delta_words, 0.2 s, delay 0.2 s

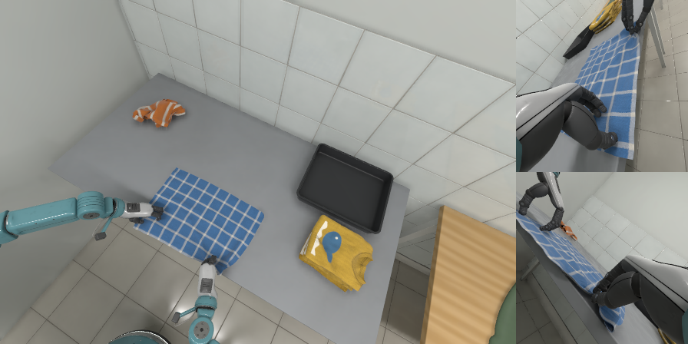R -101 889 114, 4 82 57, 5 -57 82, 0, tips 15 38 125, 20 51 126, 4 48 126. L -346 897 265, 0 100 0, -95 0 -32, 43, tips 15 -17 124, 21 -76 125, 4 -76 125. Base. Camera 1692, 6 88 47, 100 -7 0

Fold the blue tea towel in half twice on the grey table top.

R right 3 down 1 away 11t501517494i500488495m500495497 L right 3 down 3 away 11 tipleft 1 close 1t500499501i500500500m500500500 B488497500
